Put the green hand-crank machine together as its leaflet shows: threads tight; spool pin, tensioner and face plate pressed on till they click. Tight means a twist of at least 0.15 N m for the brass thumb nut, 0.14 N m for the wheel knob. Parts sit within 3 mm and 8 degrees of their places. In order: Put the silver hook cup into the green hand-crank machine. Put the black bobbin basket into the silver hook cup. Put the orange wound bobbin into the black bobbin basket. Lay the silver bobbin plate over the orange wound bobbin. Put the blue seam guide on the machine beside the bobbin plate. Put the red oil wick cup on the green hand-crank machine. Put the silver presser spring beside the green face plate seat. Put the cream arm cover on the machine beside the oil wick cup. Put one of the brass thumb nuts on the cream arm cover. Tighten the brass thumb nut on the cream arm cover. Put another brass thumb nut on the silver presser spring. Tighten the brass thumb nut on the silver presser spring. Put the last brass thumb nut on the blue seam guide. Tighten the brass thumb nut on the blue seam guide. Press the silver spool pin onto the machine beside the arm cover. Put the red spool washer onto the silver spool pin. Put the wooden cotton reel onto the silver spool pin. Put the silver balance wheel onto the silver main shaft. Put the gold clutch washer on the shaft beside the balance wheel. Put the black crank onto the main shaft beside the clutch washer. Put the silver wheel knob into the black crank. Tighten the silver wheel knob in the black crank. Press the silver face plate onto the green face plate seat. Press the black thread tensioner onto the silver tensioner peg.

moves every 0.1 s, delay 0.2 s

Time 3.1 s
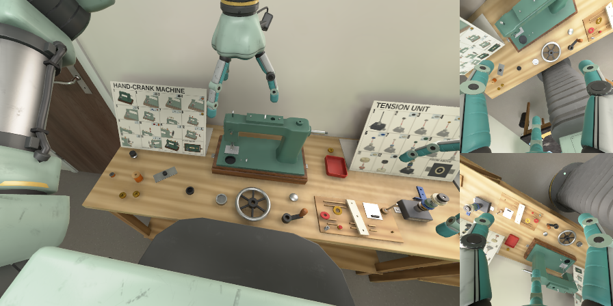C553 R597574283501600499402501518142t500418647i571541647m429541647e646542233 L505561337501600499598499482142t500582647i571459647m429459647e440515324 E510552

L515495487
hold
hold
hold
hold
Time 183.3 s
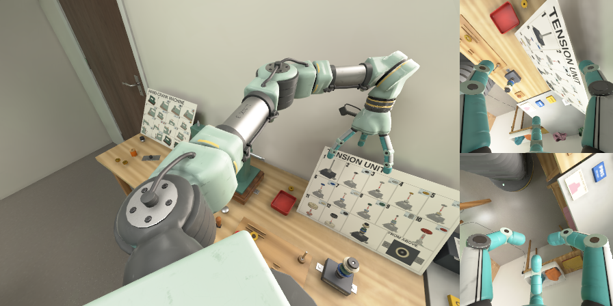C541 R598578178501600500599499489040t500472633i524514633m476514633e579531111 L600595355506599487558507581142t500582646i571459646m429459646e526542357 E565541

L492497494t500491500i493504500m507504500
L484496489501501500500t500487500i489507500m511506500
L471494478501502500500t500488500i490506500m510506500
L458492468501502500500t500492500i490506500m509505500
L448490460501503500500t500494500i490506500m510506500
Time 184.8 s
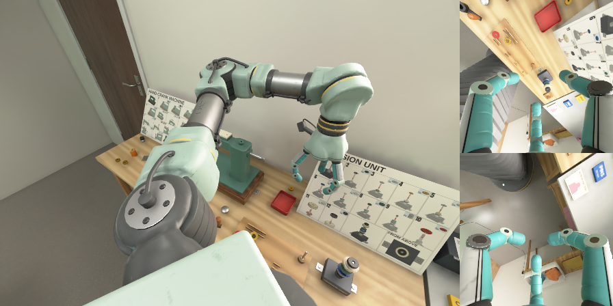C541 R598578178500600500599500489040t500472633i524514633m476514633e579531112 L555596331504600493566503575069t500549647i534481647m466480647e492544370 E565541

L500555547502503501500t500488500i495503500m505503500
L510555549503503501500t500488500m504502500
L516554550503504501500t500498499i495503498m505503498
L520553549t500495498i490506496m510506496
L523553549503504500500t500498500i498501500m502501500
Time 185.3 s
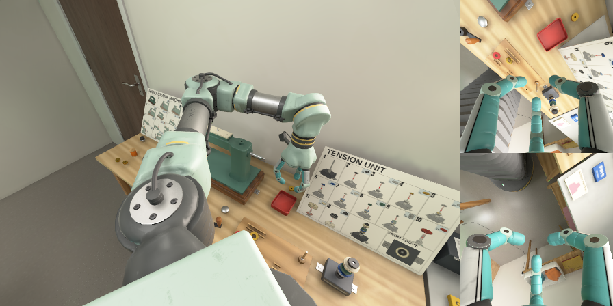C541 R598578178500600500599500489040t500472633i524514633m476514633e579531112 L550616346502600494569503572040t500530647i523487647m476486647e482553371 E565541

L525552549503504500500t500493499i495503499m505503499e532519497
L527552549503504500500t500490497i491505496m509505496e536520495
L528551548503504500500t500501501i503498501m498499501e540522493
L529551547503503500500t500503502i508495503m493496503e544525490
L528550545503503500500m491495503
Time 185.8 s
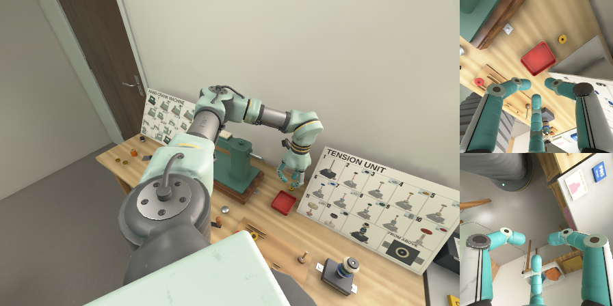C541 R598579178501600500599499489040t500472633i524514633m476514633e579531112 L559637366501600497573502568021t500522645i514492644m485491644e491561370 E565541

L527547541502503500500
L521540532
L514533521502502499500
L508522511
L503512504
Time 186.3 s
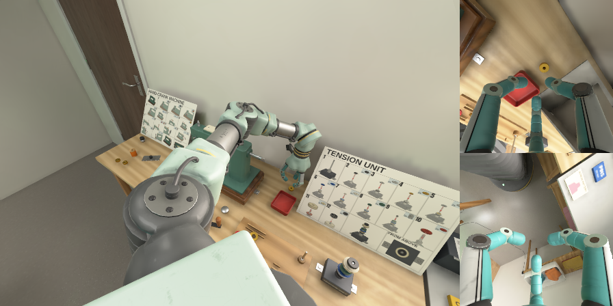C541 R598579178500600500599500489040t500472633i524514633m476514633e579531111 L570657383499600499576501565034t500525647i522487647m478487646e507571365 E565541

L501505501
hold
L500500499500500500500
hold
hold
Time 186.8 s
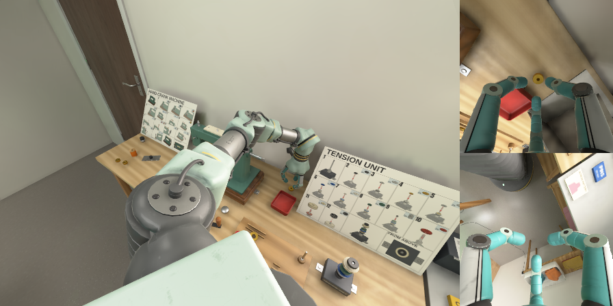C541 R598579178500600500599499489040t500472633i524514633m476514633e579531111 L572663386500600500577500564034t500525647i522487647m478487646e511576363 E565541

L499498499
hold
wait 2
L499501499
L500506499
L501513498
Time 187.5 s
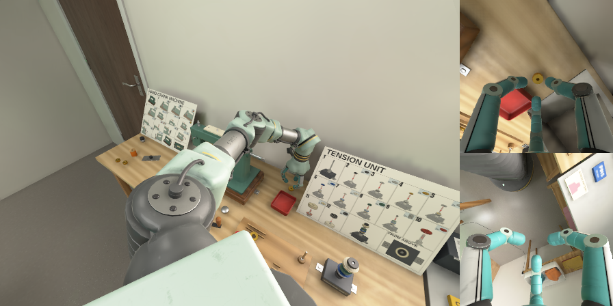C541 R598579178500600500599500489040t500472633i524514633m476514633e579531111 L572663386500600500577500564034t500525647i522487647m478487646e512576363 E565541

L502519498
L501523498
L500523499
L499518499
L499513499
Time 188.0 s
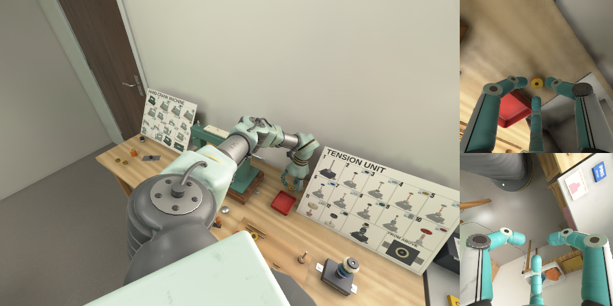C541 R598579178500600500599500489040t500472633i524514633m476514633e579531111 L573670386500600500577500564034t500525647i522487647m478487646e514579361 E565541

hold
L499503499
hold
hold
Lt500496500i496502500m503502500
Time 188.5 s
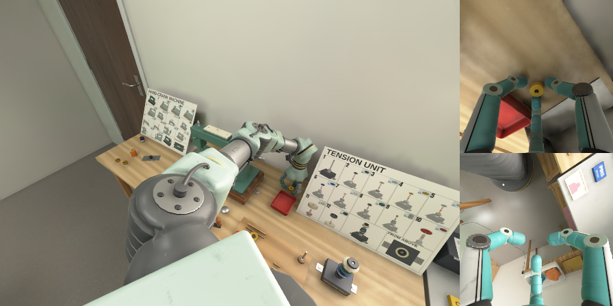C541 R598579178500600500599500489040t500472633i524514633m476514633e579531111 L573674386500600500577500564035t500525647i522487647m478487646e516583359 E565541

Lt500495500i495503500m504502500
Lt500495500m504502500
Lt500495500i495503500m504502500
Lt500495500i495503500m504502500
Lt500499500i495503500m502501500
Lt500498499i498501499m502502499
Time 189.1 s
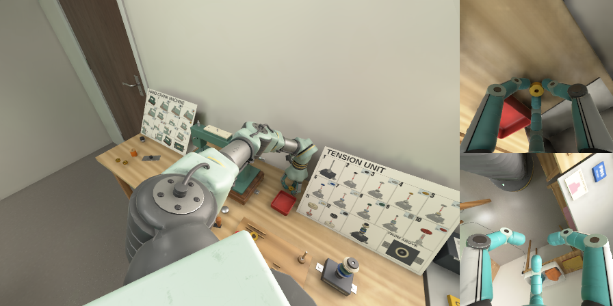C541 R598579178500600500599500489040t500472633i524514633m476514633e579531112 L573674386500600500577500564023t500519647i517490647m482489647e516583359 E565541

Lt500495498i494504497m506504497
Lt500491496i490506495m510506495
Lt500490496i489506494m511507494
Lt500491496
hold
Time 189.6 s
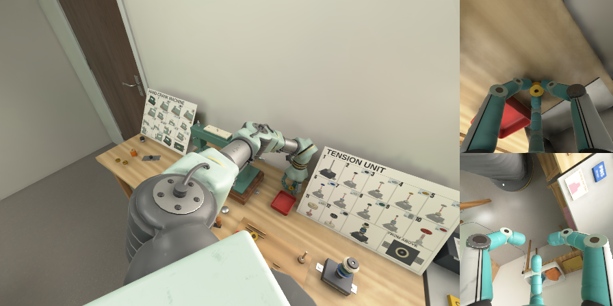C541 R598579178500600500599500489040t500472633i524514633m476514633e579531112 L573674386500600500577500564020t500517646i515491647m484490646e516583359 E565541

hold
L499497499
L499495499
L498488499
L496478499
L492464497
L487452495
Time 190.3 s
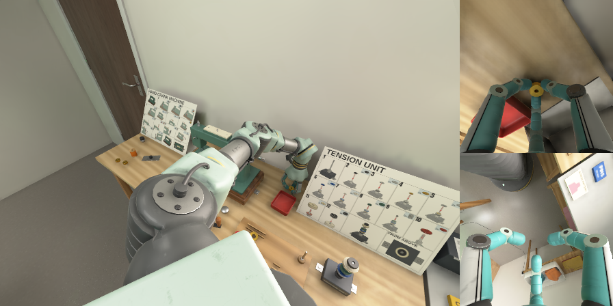C541 R598579178500600500599500489040t500472633i524514633m476514633e579531111 L573673385500600500577500564019t500517646i515491646m484490646e515582359 E565541

L483442489
L482436484
L485432477
L491432472
L499433466
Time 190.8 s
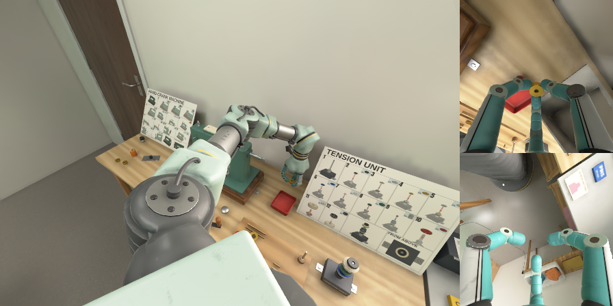C541 R598579178500600500599500489040t500472633i524514633m476514633e579531111 L569656383500600500577499564019t500517646i515491646m484490646e505571366 E565541

L507436463
L517439460
L524443458
L532448456
L537452456
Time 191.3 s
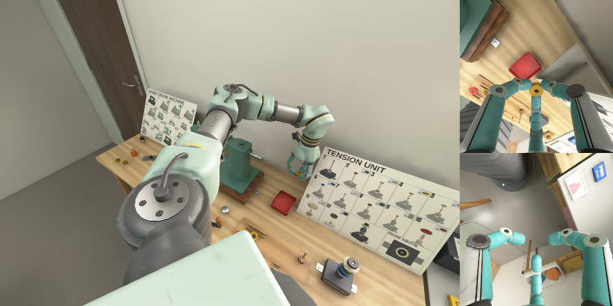C541 R598579178500600500599500489040t500472633i524514633m476514633e579531112 L569631371501600500576499564019t500517646i515491646m484490646e500557369 E565541

L542456455
L545460455
L547463454
L548466454
L548468453
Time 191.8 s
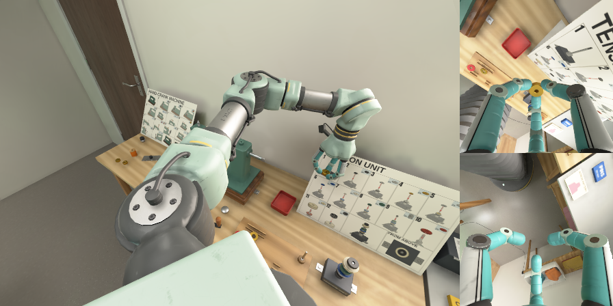C541 R598579178500600500599500489040t500472633i524514633m476514633e579531112 L583613354500600500577500564019t500517646i515491646m484490646e513549364 E565541

L549470453
L548472453
L545475456
L537479464
L526485473
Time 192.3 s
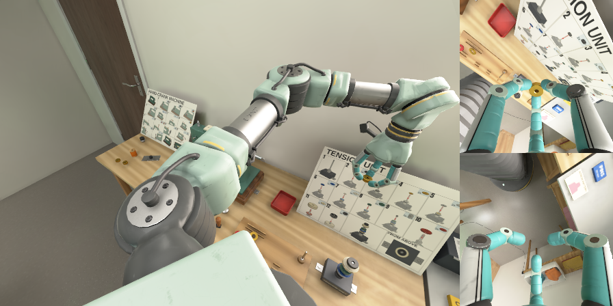C541 R598579178500600500599500489040t500472633i524514633m476514633e579531112 L602601336500600500577500564019t500517646i515491646m484490646e534542352 E565541

L514491485
L506495493
hold
hold
hold
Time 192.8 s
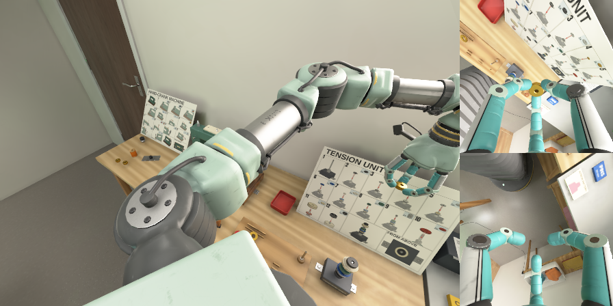C541 R598579178500600500599500489040t500472633i524514633m476514633e578531112 L613595325500600500576500564019t500517646i515491646m484490646e544538342 E565541

hold
Lm509507495 B500501501
B496508509
B490521525
B483535542
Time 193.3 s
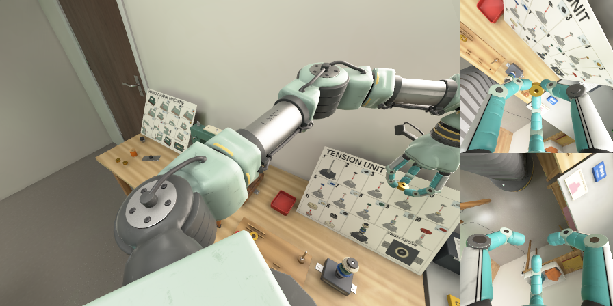C541 R598579178500600500599500489040t500472633i524514633m476514633e578531112 L613595325500600500577500564019t500517646i515491646m484490646e544538342 E565541

B478545554
B475551559
B476551559
B479544551
L503498491 B484532538
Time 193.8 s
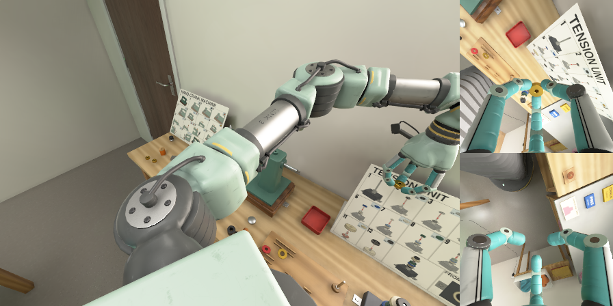C541 R596578180501600500599499489040t500472633i524514633m476514633e578530113 L612596327500600500576500564019t500517646i515491646m483491646e542538343 E565541

B491517521
B497509512
B498515517
B496530532
B493544546
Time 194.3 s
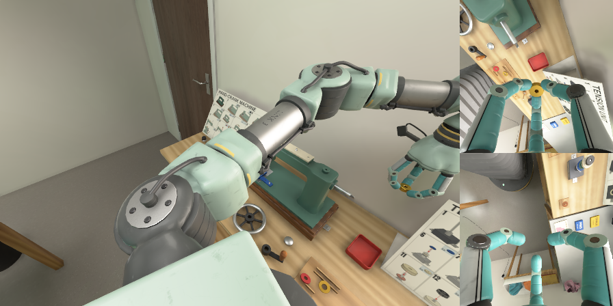C541 R599578177501600500599499489040t500472633i524514633m476514633e580532110 L615595324500600500577500564019t500517646i515491646m483491646e547538339 E565541

B491553555
B490556558
B490553555
L501496488501500500500 B492543546
B494529531
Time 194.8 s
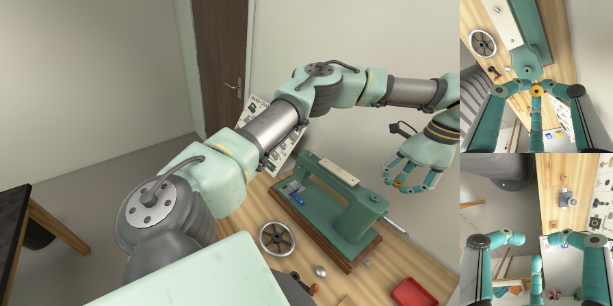C541 R596578180501600499599499490040t500472633i524514633m476514633e579530112 L612596327500600499576500565019t500517646i515491646m483491646e542538342 E565541

B497513515
hold
hold
L500500503
hold
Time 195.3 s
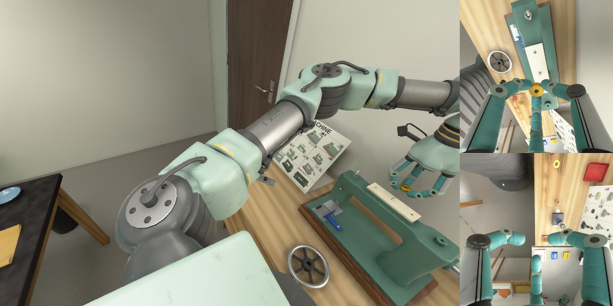C541 R599579177500600500599500489040t500472633i524514633m476514633e579532110 L614595323500600500576500564019t500517646i515491646m483491646e546538340 E565541

hold
hold
hold
hold
hold
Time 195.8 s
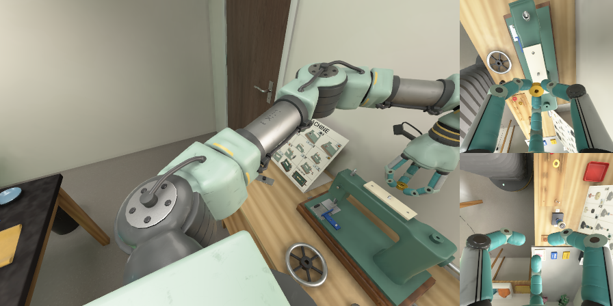C541 R598578178501600500599499489040t500472633i524514633m476514633e579531111 L613595325500600500576500565019t500517646i515491646m483491646e544538341 E565541

hold
hold
hold
E499500
E485503
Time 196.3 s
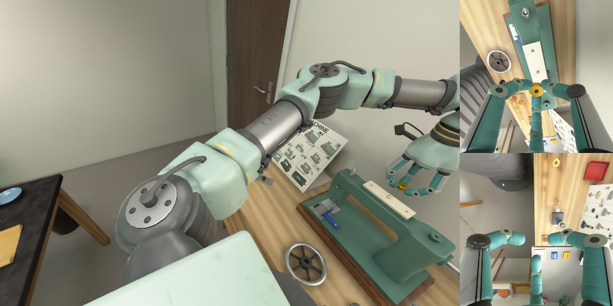C541 R598579178500600500599500489040t500472633i524514633m476514633e578531112 L613595325500600500576500565019t500517646i515491646m483491646e544538342 E565541

E457509
E422516
E391522
E372525
E369526
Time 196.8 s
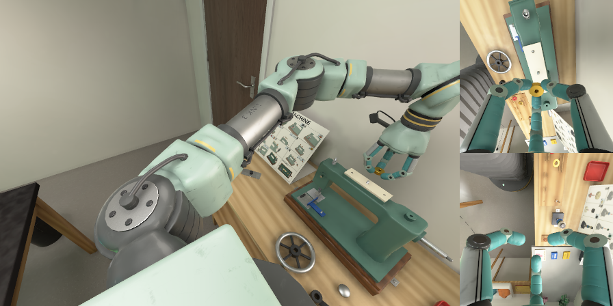C543 R604578193500600500600500503040t500472633i524514633m476514633e594531124 L599595340500600500567500574019t500517646i515491646m483491646e528538347 E557542

E382523
E411518
E447511
hold
Lm510506495
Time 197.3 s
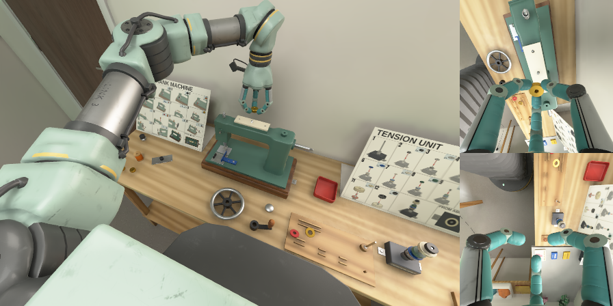C550 R605576263500600500579500561040t500472633i524514633m476514633e637528201 L515592379500600500510500599019t500517646i515491646m483491646e453535344 E521549

hold
hold
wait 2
L498500501500501500500
L497503503
L497507504500502500500
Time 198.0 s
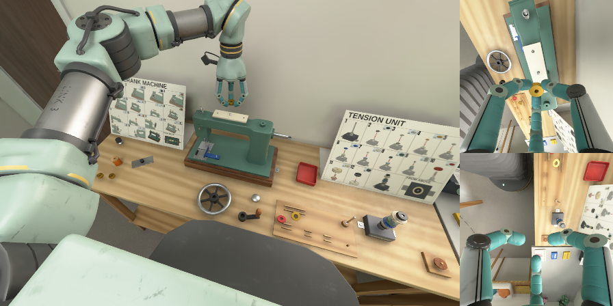C551 R602575272500600500574500568040t500472633i524514633m476514633e639528213 L502592380500600500502500600019t500517646i515491646m484490646e444535339 E516551

L496510504
L497509502
L497507500
L498503499
hold
